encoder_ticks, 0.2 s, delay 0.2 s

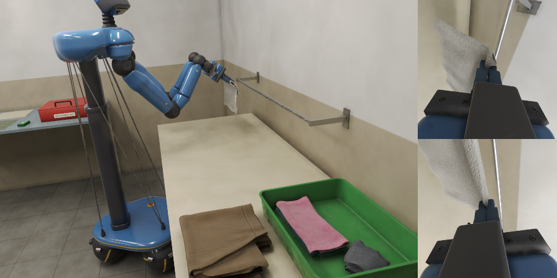R joints -21 33 112 -18 -94 -78, 669 -62 356, 80 -2 -60, 60 0 80, 5. L joints -12 32 116 -9 -95 96, 672 126 357, 80 -1 -60, 60 0 80, 7. Torso joints 647. Base. Camera 164 -1812 702, 18 92 -36, 97 -22 -7
1809,2426,3327,1848,975,1159,5,1914,2409,3369,1949,964,3142,7,647,0,0,2048

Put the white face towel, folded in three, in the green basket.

1838,2375,3421,1867,953,1132,4,1858,2374,3426,1902,950,3163,6,647,0,0,2048
